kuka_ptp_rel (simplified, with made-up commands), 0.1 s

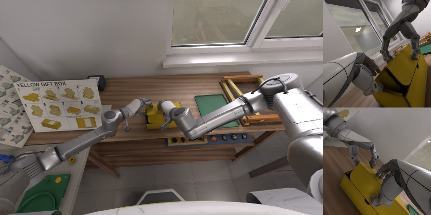R joints 64 45 -106 121 -6 -67 108, 552 -47 109, 25 9 -97, 91 31 26, 64, tips 13 14 134, 24 95 135, 6 94 134, -11 91 131. L joints 26 40 -57 92 -47 -1 98, 606 38 96, 35 -51 -78, -58 54 -61, 30, tips 15 -29 133, 25 -75 135, 6 -76 135, -11 -73 132. Torso joints 809. Base. Camera 128 -6 702, 63 -5 -78, -8 -100 0

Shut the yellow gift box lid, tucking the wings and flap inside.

R: PTP_REL {A1 1.12, A2 -0.17, A3 0.07, A4 0.19, A5 3.91, A6 0.56, A7 -1.19}
R: GRIP(67.3)
R: SET_index({index_x 0.0, index_y 1.0, index_z 0.3})
R: SET_middle({middle_x 0.1, middle_y 1.6, middle_z 0.5})
R: SET_ring({ring_x 0.0, ring_y 1.0, ring_z 0.0})
L: GRIP(48.0)
L: SET_index({index_x 0.0, index_y 1.0, index_z 0.0})
L: SET_ring({ring_x 0.0, ring_y 1.2, ring_z 0.0})
